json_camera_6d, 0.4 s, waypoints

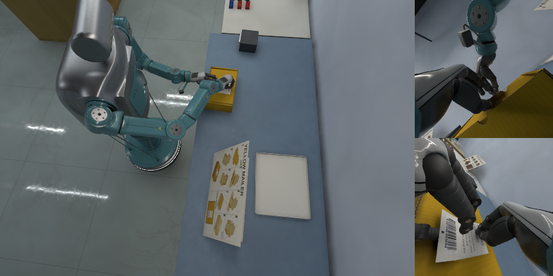R 120 -297 1229, 27 19 94, 70 -71 -5, 0, tips 11 45 121, 22 44 123, 3 52 125. L 37 -309 1223, 84 29 46, -53 23 82, 21, tips 15 -26 124, 21 -62 126, 4 -62 125. Base. Camera 1920, -3 -35 -93
{"right": {"position": [0.120, -0.297, 1.229], "rotation": [-0.663, -0.675, 0.325, 0.699, -0.713, -0.055], "gripper": 0.000, "thumb": [0.011, 0.045, 0.121], "index": [0.022, 0.044, 0.123], "middle": [0.003, 0.052, 0.125]}, "left": {"position": [0.037, -0.309, 1.223], "rotation": [-0.135, 0.929, -0.344, -0.525, 0.227, 0.820], "gripper": 0.021, "thumb": [0.015, -0.026, 0.124], "index": [0.021, -0.062, 0.126], "middle": [0.004, -0.062, 0.125]}, "base": [0.000, 0.000, 0.000]}

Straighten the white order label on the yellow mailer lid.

{"right": {"position": [0.121, -0.289, 1.241], "rotation": [-0.658, -0.675, 0.333, 0.706, -0.707, -0.039], "gripper": 0.000, "thumb": [0.016, 0.067, 0.110], "index": [0.021, 0.034, 0.117], "middle": [0.004, 0.044, 0.121]}, "left": {"position": [0.015, -0.312, 1.224], "rotation": [-0.138, 0.928, -0.347, -0.528, 0.228, 0.819], "gripper": 0.020, "thumb": [0.015, -0.028, 0.124], "index": [0.021, -0.063, 0.126], "middle": [0.004, -0.063, 0.125]}, "base": [0.000, 0.000, 0.000]}
